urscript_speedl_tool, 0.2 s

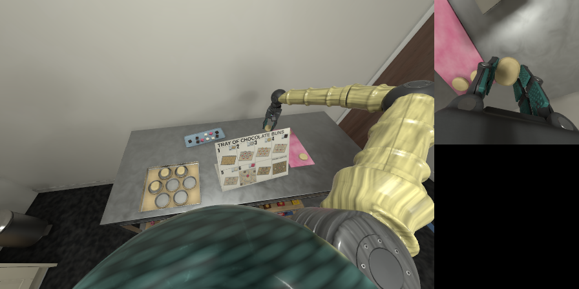R 350 703 740, 1 100 0, -85 1 53, 42. Base. Head -20 50. Camera 1627, -1 77 64, 100 1 0

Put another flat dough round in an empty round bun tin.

speedl(in_tool([0.201, 0.213, -0.005, -0.04, -0.01, -0.37]), a=5)
rq_move(160)
set_base([0.000, 0.000, 0.00])
set_head([0.00, 0.00])
